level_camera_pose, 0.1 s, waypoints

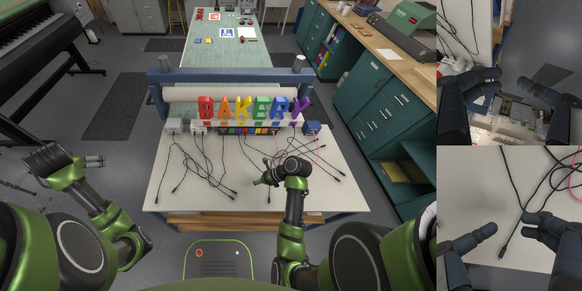R 232 754 333, 5 93 36, 92 -19 35, 32, tips 0 -25 129, 12 24 130, -12 24 130. L -488 586 320, 12 87 48, -98 19 -10, 21, tips 0 20 130, 12 -18 131, -12 -18 131. Base. Head 0 55. Camera 829, 0 82 57, 100 0 0
R558689333505593536592481535032t500500500i500500500m500500500 L378646330512587548402519490021t500500500i500500500m500500500 B500500500 E500500

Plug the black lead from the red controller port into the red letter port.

R560691326505598521598492516032 Lm500499500
